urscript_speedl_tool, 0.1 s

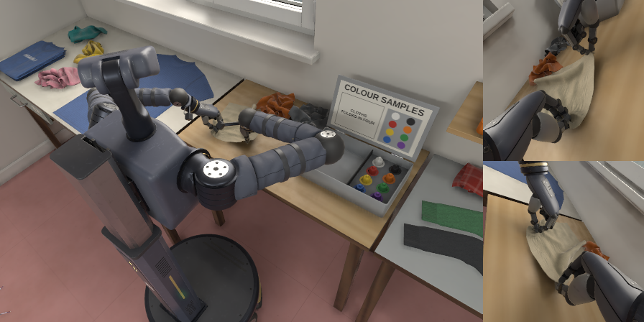R -85 959 967, 0 100 0, -9 0 100, 0, tips 15 41 123, 16 55 124, 7 45 63, -10 43 56, -22 42 51. L -232 993 1081, 1 100 0, -96 1 -27, 0, tips 17 -49 120, 23 -56 124, 5 -56 123, -10 -43 56, -22 -41 51. Base. Camera 1006, -8 75 66, 99 11 0

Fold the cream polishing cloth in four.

speedl(in_tool([0.000, 0.000, 0.000, 0.00, 0.00, 0.00]), a=5) # right
rq_move(255) # right
set_thumb([0.000, 0.000, 0.000]) # right
set_index([0.000, 0.000, 0.000]) # right
set_middle([0.000, 0.000, 0.000]) # right
set_ring([0.000, 0.000, 0.000]) # right
set_little([0.000, 0.000, 0.000]) # right
speedl(in_tool([-0.001, -0.001, -0.012, 0.00, 0.00, 0.00]), a=5) # left
rq_move(255) # left
set_thumb([0.000, 0.000, 0.000]) # left
set_index([0.000, 0.000, 0.000]) # left
set_middle([0.000, 0.000, 0.000]) # left
set_ring([0.000, 0.000, 0.000]) # left
set_little([0.000, 0.000, 0.000]) # left
set_base([0.000, 0.000, 0.00])
